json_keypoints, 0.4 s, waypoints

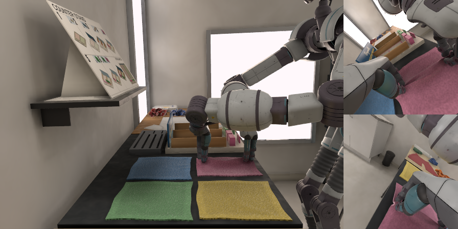R 487 315 44, 0 1 -100, 0 100 1, 0, tips 21 41 154, 31 61 154, 6 63 155. L 674 314 45, 0 0 -100, 1 100 0, 0, tips 22 -49 154, 29 -69 154, 6 -65 154. Base. Camera 724 1413 434, 7 -98 -18, -100 -6 -4
{"right": {"points": [487.0, 313.7, 164.4, 487.3, 305.0, 44.3, 487.4, 325.3, 44.5], "thumb": [21.0, 41.2, 154.5], "index": [30.9, 61.1, 154.5], "middle": [5.8, 62.8, 155.0]}, "left": {"points": [673.4, 314.3, 164.8, 674.0, 324.1, 44.8, 673.8, 304.1, 44.8], "thumb": [22.3, -48.5, 153.8], "index": [29.3, -69.2, 154.2], "middle": [6.3, -64.6, 154.5]}, "base": [0.0, 0.0, 0.000]}

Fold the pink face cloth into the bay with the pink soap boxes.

{"right": {"points": [486.3, 314.3, 202.0, 486.6, 305.6, 81.9, 486.6, 325.8, 82.1], "thumb": [22.9, 65.1, 146.4], "index": [29.2, 48.6, 149.6], "middle": [6.1, 56.2, 151.5]}, "left": {"points": [673.5, 314.4, 202.8, 674.0, 324.1, 82.8, 673.8, 304.1, 82.8], "thumb": [23.8, -68.2, 146.2], "index": [29.0, -57.9, 150.0], "middle": [6.7, -58.1, 151.2]}, "base": [0.0, 0.2, 0.000]}
